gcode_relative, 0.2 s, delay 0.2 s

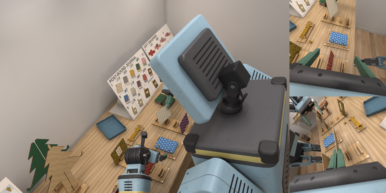R 435 -343 128, -6 80 -60, 91 -19 -35, 1. L 367 -15 130, 0 -70 -71, -100 0 1, 110. Base. Camera 21 598 1056, 40 -66 -64, -89 -46 -7

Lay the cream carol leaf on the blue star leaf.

T1 G91 G1 X-22.2 Y27.8 Z6.9 A5.1 B6.8 C-9.7 S0.0
